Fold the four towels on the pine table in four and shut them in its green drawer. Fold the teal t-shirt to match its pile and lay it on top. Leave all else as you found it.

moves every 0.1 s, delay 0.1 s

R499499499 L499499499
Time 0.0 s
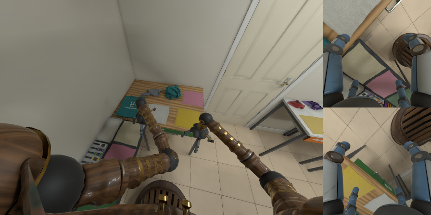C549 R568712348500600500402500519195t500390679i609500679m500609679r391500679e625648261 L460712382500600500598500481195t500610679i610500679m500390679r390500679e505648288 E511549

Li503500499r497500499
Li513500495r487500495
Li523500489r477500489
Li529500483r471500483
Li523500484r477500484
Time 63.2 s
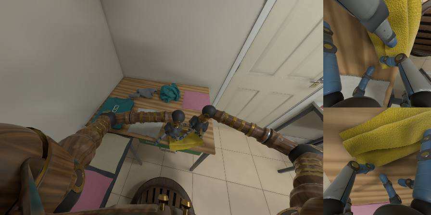C549 R564696358492599512445486582029t500477678i645500658m500525679r354500657e645614280 L516696349493599511555513418029t500523678i646500658m500475679r354500658e417632339 E511549

R498501487500504500500 L499501495501504501500t500503502
R498500484500505500500t500496502 L499501493501505501500t500504502
R499500482500505500500 L499501492500506500500
R499501482500506500500t500495502 L498501492500506500500t500505503
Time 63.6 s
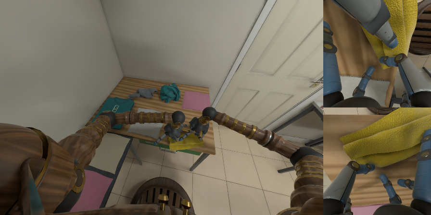C549 R563696353493599512450486585028t500477678i645500658m500525679r354500657e646616275 L516696347493599512550514415028t500522677i646500658m500475679r354500658e417631339 E511549

R498501482500506500500 L498501492500506500500t500506503
R498501482500506500500t500495502e502503491 L499501492500506500500
R499501482500506500500t500495502 L499501493500506500500t500507503
R499500482500505500500t500494503 L499501493500506500500
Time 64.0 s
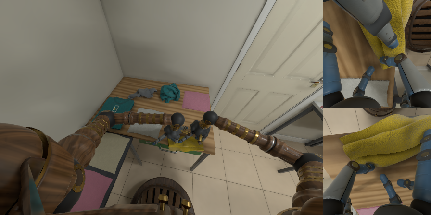C549 R563696346494599513458486590028t500477678i645500658m500525679r354500657e648618270 L516696344494599513542514410028t500523678i646500658m500475679r354500658e416630340 E511549

R499501482499505500500 L499501492500506500500e500496503
R499501482499506500500 L499502492500506501500t500507504e500496504
R498501482500506500500 L499502492500505501500t500507504e500498502
R498501482500506500500 L499501492500505500500t500508504e499498501
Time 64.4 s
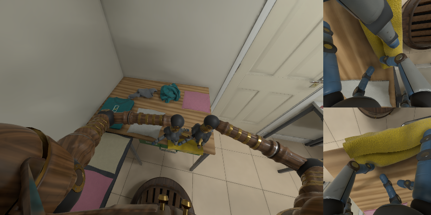C549 R563696339495599513465486593029t500476679i645500658m500525679r354500657e649621265 L516696342495599513535514407028t500523678i646500658m500475679r354500658e416629341 E511549

R499501482500506500500 L498502492500506500500
R499501482500506500500 L498502492500506500500
R498501482500505500500t500494502 L499502492500506500500t500509503
R498502483499505500500 L499502493500506500500
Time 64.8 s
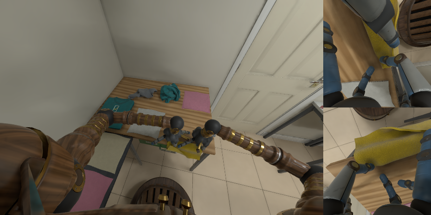C549 R563696332496599514474486595030t500476679i645500658m500525679r354500657e649623260 L516696339497599514527514405029t500524679i646500658m500475679r354500658e415628341 E511549

R499501486499505500500t500494503 L499502494500505501500
R499501489 L499502495500503501500
R499501493500502500500 L499502496500502500500t500508503
R499501497500501500500
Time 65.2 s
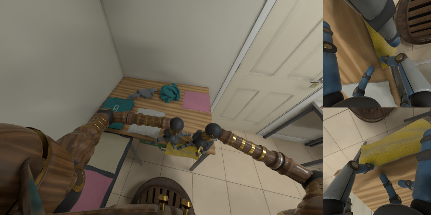C549 R563696327497599514479486597030t500475679i645500658m500525679r354500657e649625257 L516696337497599514521514403031t500525679i646500658m500475679r354500658e415627342 E511549

hold
Lt500507503
hold
hold
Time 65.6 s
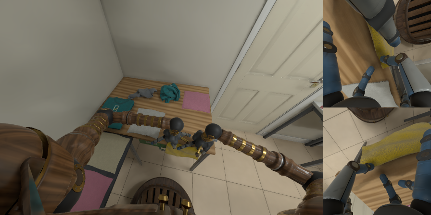C549 R563696327497599513480486597030t500475679i645500658m500525679r354500657e649625257 L516696337497599514521514403031t500526679i646500658m500475679r354500658e414627342 E511549

hold
hold
Lt500506503
hold
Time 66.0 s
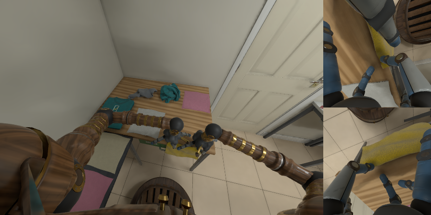C549 R563696327497599513479486597030t500475679i645500658m500525679r354500657e649625257 L516696337497599514521514403031t500526679i646500658m500475679r354500658e414627342 E511549

Rt500495502
hold
hold
R500502503 L500502503t500506503
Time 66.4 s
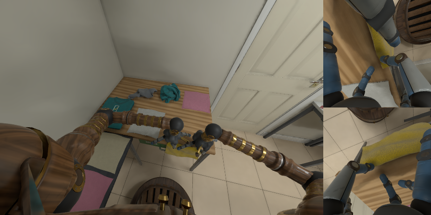C549 R563696327497599513479486597030t500475679i645500658m500525679r354500657e649625257 L516696337497599514521514403031t500525679i646500658m500475679r354500658e414627342 E511549

R501502508 L501502508
R503502515 L502503515
R504502521 L503504521t500503502e503494505
R504502523t500499501 L504504524t500501501e503493506
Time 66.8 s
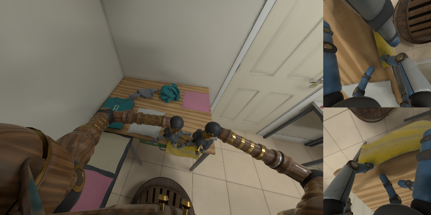C549 R564696332497599513480487597033t500472680i645500658m500525679r354500657e648624261 L517695342497599513520513403034t500528680i646500658m500475679r354500658e415626344 E511549

R504502523 L503504524t500501501e504495505
R504502522t500500501 L503503524t500501501e503496504
R504502522t500499500 L503503523t500501500e504495504
R504502522t500500499 L503503522t500501500
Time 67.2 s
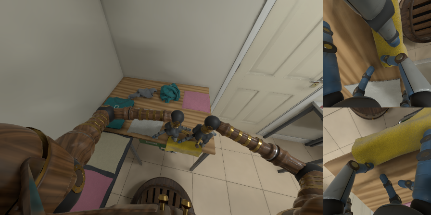C549 R566695341497599512480487597032t500473680i645500658m500525679r354500657e647623266 L518695352497599512520513403032t500527680i646500658m500475679r354500658e417623346 E511549

R504502523 L503503522t500501500
R504502522t500500501 L503503523t500500501
R504501522t500500501e497495513 L503502523t500500501
R504501522 L503502523
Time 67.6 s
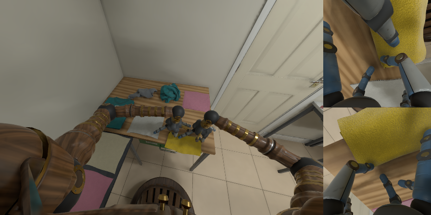C549 R567696351497599512480487597030t500475679i645500658m500525679r354500657e645622272 L520696361497599512520513403030t500525679i646500658m500475679r354500658e419621347 E511549

R504501522 L504502523e507494505
R504501520 L504502522e508493506
R504501517 L505502521e508494505
R504501512501502500500 L506502521501501500500
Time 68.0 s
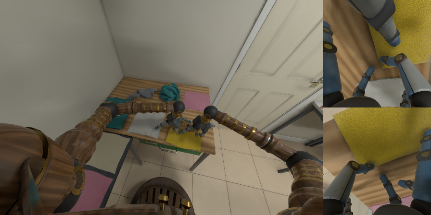C549 R569696360497599513479487597030t500475679i645500658m500525679r354500657e644620276 L522695370497599513520513403029t500524679i646500658m500475679r354500658e422618349 E511549

R505501507501503500500 L508502520501503500500t500503501
R505501502501504500500 L511502519501504500500
R505501499501505500500 L513502518501505499500
R506501496501505500500 L514502517502505499500
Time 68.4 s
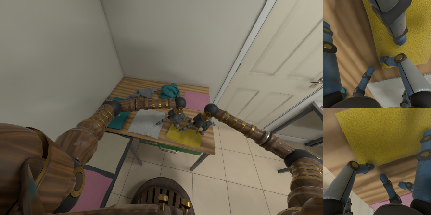C549 R572696362497599513484487598029t500476678i645500658m500525679r354500657e644621276 L527696379497599512516513402030t500524679i646500658m500475679r354500658e427616351 E511549

R506501495501505499500 L514502516502505500500t500503501e517493505
R505501494500505499500t500497502 L516502514501505500500e519493505
R505501494500505500500 L517502514501505499500e519495504
R505501494500505500500t500496502 L517501513501505499500
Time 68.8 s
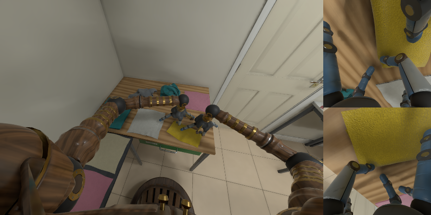C549 R574696361499599513492487599028t500477678i645500658m500525679r354500657e644622273 L533696385498599513508513401030t500524678i646500658m500475679r354500658e434613353 E511549

R506500494500505500500t500495502 L518501512501505500500t500504502
R506501493500505500500 L519502511501505500500
R505501493500505500500t500495502 L520502509501505499500
R504501492500504499500t500495502 L520501508501504499500t500503502
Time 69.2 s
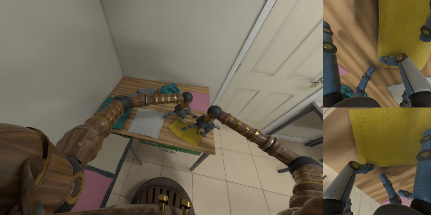C549 R577696358499599514499486599029t500477678i645500658m500525679r354500657e645623269 L541696391499599513501513401030t500525678i646500658m500475679r354500658e443611354 E511549

R504501492500504499500 L520501508502504499500
R505501492500505500500t500495502 L520502507502505499500t500503502e523495501
R504501492500505500500t500495502 L521502505501505499500
R504501492500504500500t500495502 L522502504501504499500
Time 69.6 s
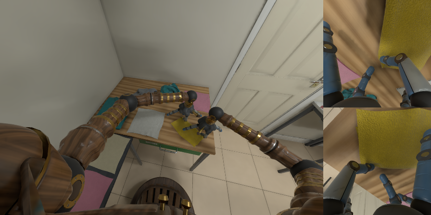C549 R579696356501599514506486599029t500476679i645500658m500525679r354500657e646624266 L550696394500599513494513401030t500524679i646500658m500475679r354500658e453609354 E511549

R504501492500504500500 L522502503501504499500
R504501492500505500500 L522502502501505500500
R504501492500505499500t500495502 L522502501501505500500
R504501492500504499500 L522502500501504499500
